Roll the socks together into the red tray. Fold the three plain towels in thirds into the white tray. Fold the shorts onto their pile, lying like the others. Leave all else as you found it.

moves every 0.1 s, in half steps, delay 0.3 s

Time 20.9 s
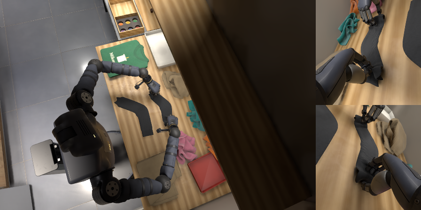C571 R549837327500600504501496600034t515524624i521574626m504572626r488571622l472573609e532778225 L519832384500600500416500555000t514451620i521441626m504443625r488449622l472447609e423766400

Rt504526487i499483495m500490498r500497500l500497500
R500508497t502516492i499487496r500496500l500496500
Rt502512495i499489497m500496500r500496500l500496500
R502510499t501507498i500491498m500498500r500496500l500496500
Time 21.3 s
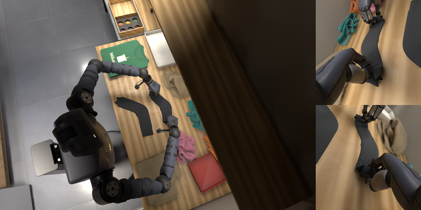C571 R549838327500600504501496600000t517547618i521561623m504564622r488566622l472569609e531778225 L519832384500600500416500555000t514451620i521441626m504443625r488449622l472447609e423766400

R502512499t501505499i500492498r500497500l500496500
Rt500502500i500493499m500498500r500497500
Rt502512495i500488497m500495499l501498500
R500512497t503522488i499483494m501493498r500498500
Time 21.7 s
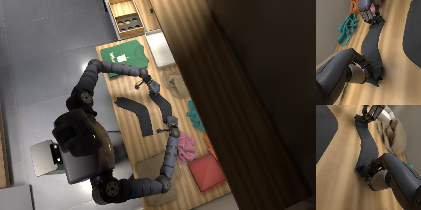C571 R549838327500600504501496600000t516547619i520561623m504561623r488562622l472564609e531778225 L519832383500600500416500555000t514451620i521441626m504443625r488449622l472447609e423766400

R500512497t504525485i499481492m501492497l500498500
Rt504526485m500492497
Rt504526485i500480492m500492497r500499500
Rm500492497r500498500l500499500
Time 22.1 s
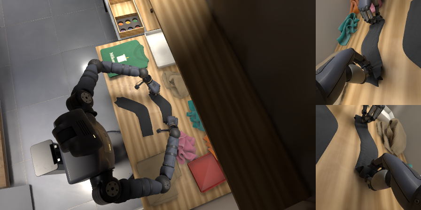C571 R549838327500600504501496600000t516546620i520560624m504559624r488558622l473561609e531778225 L519832384500600500416500555000t514451620i521441626m504443625r488449622l472447609e423766400

Rt504526484i500478491l500498500
R500512497t504526484m501491496r500498500
hold
R497512497t503526484l500499500
Rr500499500
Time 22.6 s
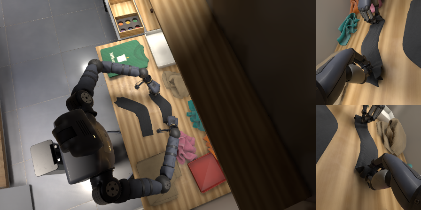C571 R549838327500600504501496600000t517548620i521561625m504557624r488556622l472558609e531778225 L519832383500600500416500555000t514451620i521441626m504443625r488449622l472447609e423766400

hold
Rt503526484i496477491m500491496
hold
Rt503527484l500499500
Rm500490496r500499500
